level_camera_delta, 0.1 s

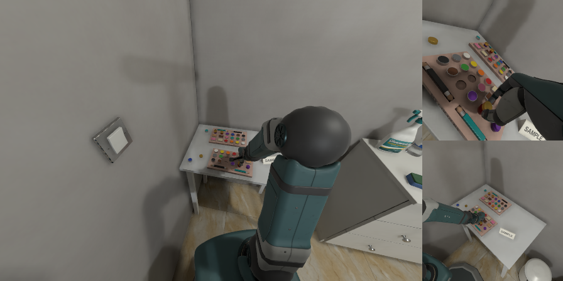R 168 640 507, 0 100 0, 7 0 100, 9, tips 15 29 124, 15 62 125, 7 45 63. Base. Camera 687, 0 68 73, 100 0 0

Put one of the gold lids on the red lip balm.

R500504500500500500491t501509498i501491497m500500500 B500500500
